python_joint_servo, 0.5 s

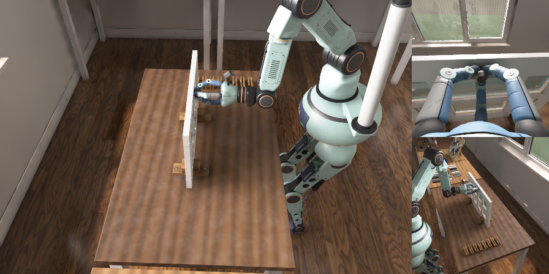R joints -29 33 134 34 -83 113, 536 142 275, 99 -10 -4, -11 -86 -49, 5, tips 0 -10 143, 9 6 144, -8 8 144. Torso joints 303. Base. Camera 483 1149 1097, 1 -69 -72, -100 -2 0
arm.servo_j([-0.497, 0.573, 2.341, 0.600, -1.441, 1.968])
arm.gripper.move(0.005)
arm.move_thumb(0.000, -0.010, 0.143)
arm.move_index(0.009, 0.006, 0.144)
arm.move_middle(-0.008, 0.008, 0.144)
torso.move(0.303)
base.move(0.000, 0.000, 0.000)

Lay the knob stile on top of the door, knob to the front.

arm.gripper.move(0.023)
arm.move_thumb(0.000, -0.024, 0.144)
arm.move_index(0.020, 0.013, 0.144)
arm.move_middle(-0.020, 0.014, 0.145)
